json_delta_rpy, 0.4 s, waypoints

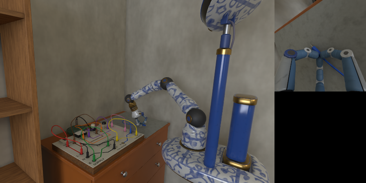R 516 -141 924, -34 -30 -89, 68 57 -46, 6, tips 0 -13 130, 9 3 131, -9 3 132. Base. Camera -158 940 1439, 55 -81 -18, -82 -57 4

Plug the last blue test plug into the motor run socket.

{"arm": {"position": {"x": -3.8, "y": 58.2, "z": 80.0}, "rotation": {"roll": 0.8, "pitch": -7.1, "yaw": -8.2}, "grip": 0.00, "thumb": {"thumb_x": 0.0, "thumb_y": 2.0, "thumb_z": 0.1}, "index": {"index_x": -7.5, "index_y": -1.9, "index_z": -4.0}, "middle": {"middle_x": 7.4, "middle_y": -2.4, "middle_z": -4.3}}, "base": {"forward": 0.0, "left": 0.2, "turn_left": 0.0}}
